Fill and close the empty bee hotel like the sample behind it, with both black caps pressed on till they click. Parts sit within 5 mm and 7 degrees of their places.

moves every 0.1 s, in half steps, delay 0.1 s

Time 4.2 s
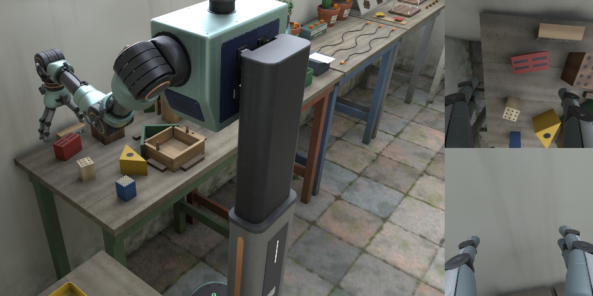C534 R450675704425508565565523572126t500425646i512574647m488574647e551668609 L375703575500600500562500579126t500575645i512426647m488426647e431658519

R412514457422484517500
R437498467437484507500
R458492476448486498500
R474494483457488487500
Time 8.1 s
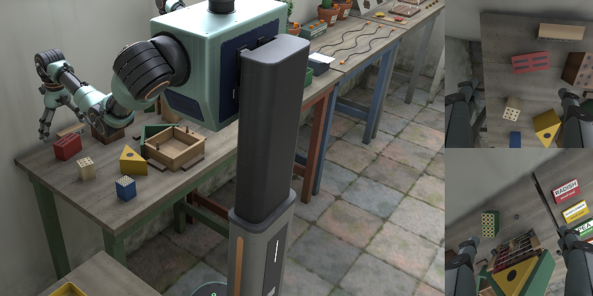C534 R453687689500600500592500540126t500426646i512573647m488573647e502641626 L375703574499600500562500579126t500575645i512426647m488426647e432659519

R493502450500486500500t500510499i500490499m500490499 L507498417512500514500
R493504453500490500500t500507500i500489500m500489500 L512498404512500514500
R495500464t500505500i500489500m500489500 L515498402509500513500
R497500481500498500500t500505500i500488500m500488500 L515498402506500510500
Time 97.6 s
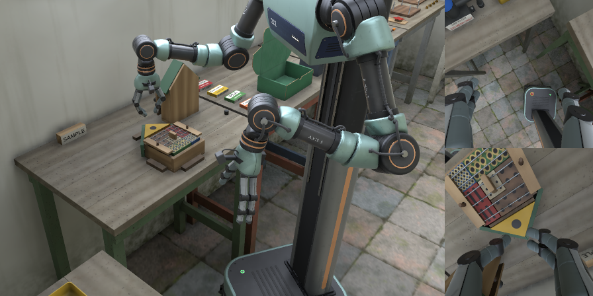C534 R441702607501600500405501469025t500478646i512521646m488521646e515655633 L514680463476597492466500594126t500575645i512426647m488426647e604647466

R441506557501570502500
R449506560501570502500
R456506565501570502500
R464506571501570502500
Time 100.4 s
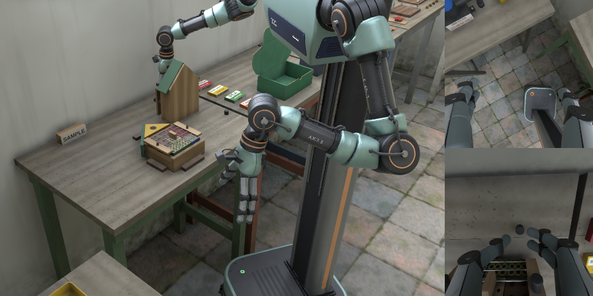C534 R451722687500600500562500579026t500478646i512521646m488521646e522629680 L515680463476597491466500594126t500575645i512426647m488426647e604647467

R503512497
R505524496
R505532496
R503534497
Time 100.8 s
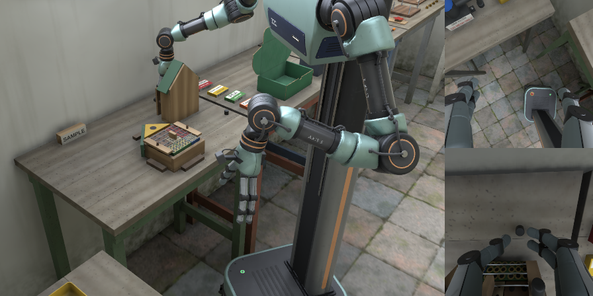C534 R451725687500600500562500579026t500478646i512521646m488521646e522631678 L514680463476597491466500594126t500575645i512426647m488426647e604647467

R502530499
R502524499t500505500i500497500m500496500
R502514499i500490500m500490500
R503506500t500506500
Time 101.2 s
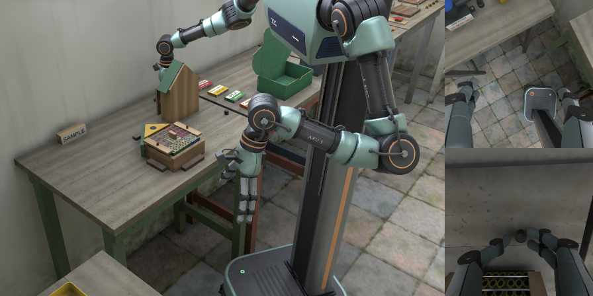C534 R451731686500600499562500579025t500479646i512521646m488521646e520635673 L514680463476597491466500594126t500575645i512426647m488426647e604647467

Rt500506500i500496500m500495500
Rt500502500m500499500
Rt500511495i500493497m500493497
Rt500519490i500485493m500485493
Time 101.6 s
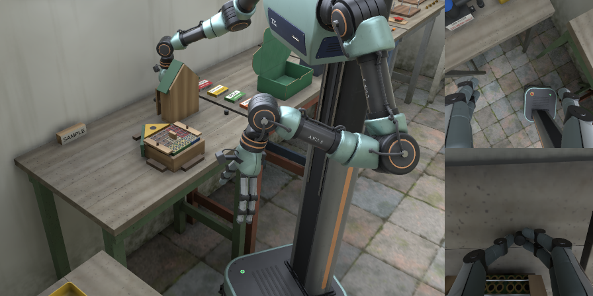C534 R451732686500600500562500579012t500484646i512514647m488514647e519636673 L514680463476597491466500594126t500575645i512426647m488426647e604647467

Rt500521489i500483492m500483492
Rt500519491
Rt500520490i500483493m500482492
Rt500521489i500482493m500481492
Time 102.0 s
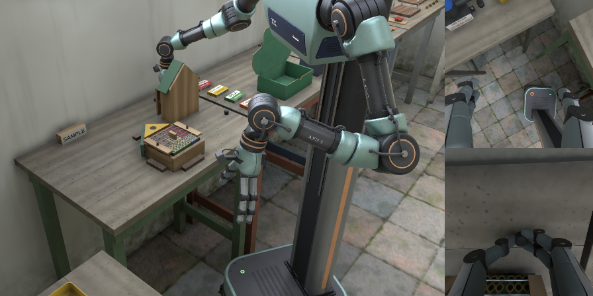C534 R451733686500600500562500579007t500488644i512512645m488512646e519636673 L514680463476597491466500594126t500575645i512426647m488426647e604647467

hold
R503498497
Rt500520490i500483493m500482492
hold
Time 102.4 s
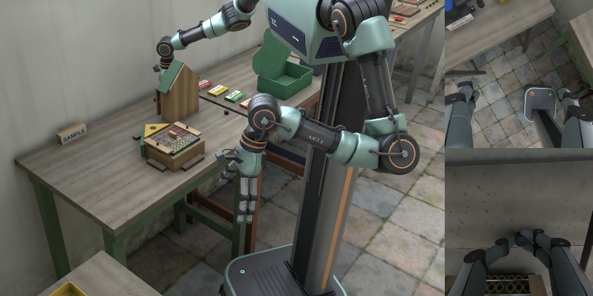C534 R451732686500600500562500579006t500488644i512511646m488511646e520636673 L514680463476597491466500594126t500575645i512426647m488426647e604647467

Rt500518491i500485493m500484493
hold
R502486499t500517492i500486493m500485493
R499466498i500486494
R487448482
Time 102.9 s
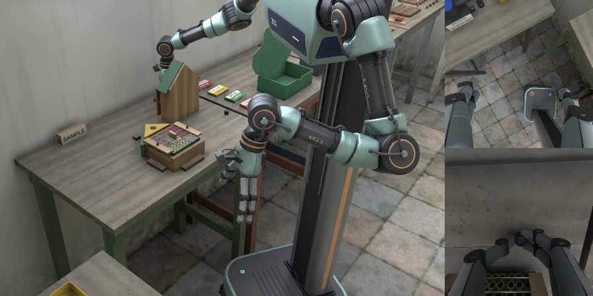C534 R451731686500600500562500579006t500488644i512511646m488512646e520636673 L514680463476597491466500594126t500575645i512426647m488426647e604647467

R469436458500498500500t500516492i500487494
R448440431500494500500
R432456413500490500500
R423474403500488500500
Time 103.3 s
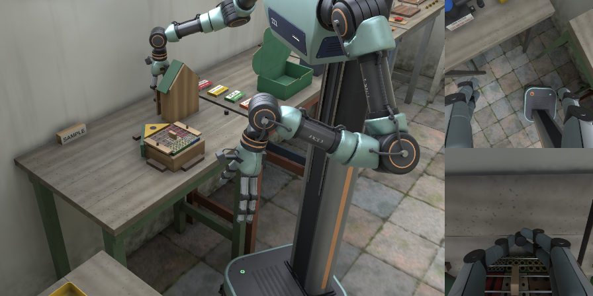C534 R443719676500600500559500580007t500487644i512511646m488511646e519633675 L515680463476597491466500594126t500575645i512426647m488426647e604647467

R419482398500484500500
R422488398500482500500
R426488397500482500500
R442484391500482500500
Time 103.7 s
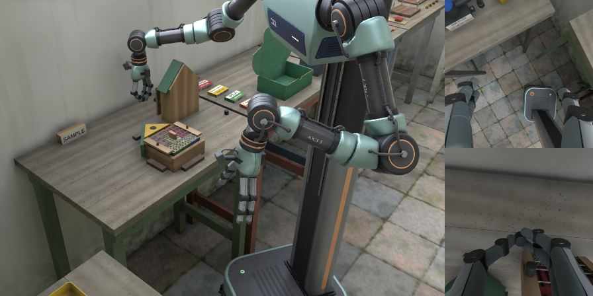C534 R426716655500600500550500587007t500487644i512511646m488511646e506641658 L514680463476597491466500594126t500575645i512426647m488426647e604647467

R460482381501482502500
R495482385501484502500
R530482386500484500500
R568482401500482500500
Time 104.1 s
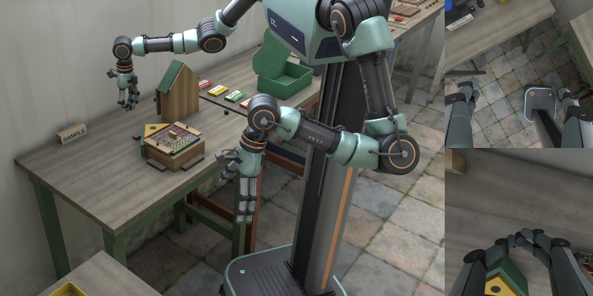C534 R420713631500600500539500592007t500487644i512511646m488511646e498644641 L514680462476597492466500594126t500575645i512426647m488426647e604647466

R590484421500484500500
R606486436498484501500
R614488448498484501500
R619488454499484498500
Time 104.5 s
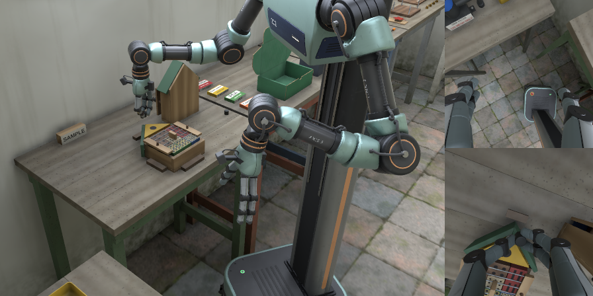C534 R439710615499600501527500596007t500487644i512511646m488511646e513653638 L515680462476597492466500594126t500575645i512426647m488426647e605647466

R623488459499484498500
R619488463499488498500
R614490467499492498500
R595490472
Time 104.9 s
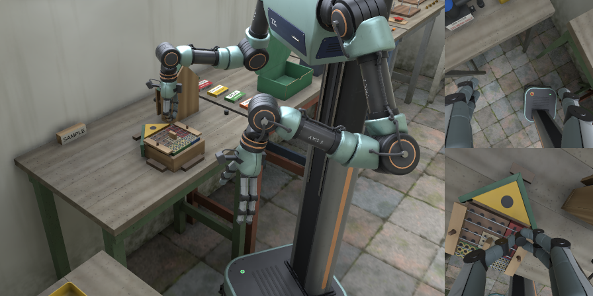C534 R464708606499600500518500598007t500487644i512511646m488511646e534659637 L515680462476597492466500594126t500575645i512426647m488426647e604647467

R568494481502498499500
R538498488
R517506496
R506508500
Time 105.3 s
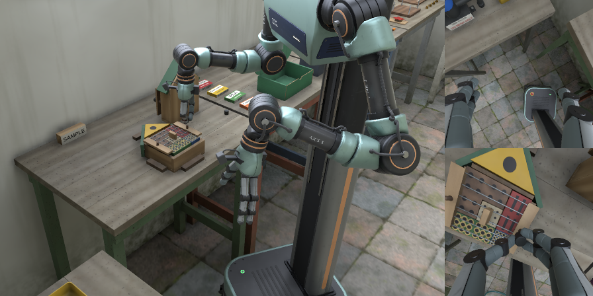C534 R476707602499600501516499599007t500487644i512511646m488511646e549660632 L515680462476597492466500594126t500575645i512426647m488426647e604647467

R500506503
hold
R501500502
hold
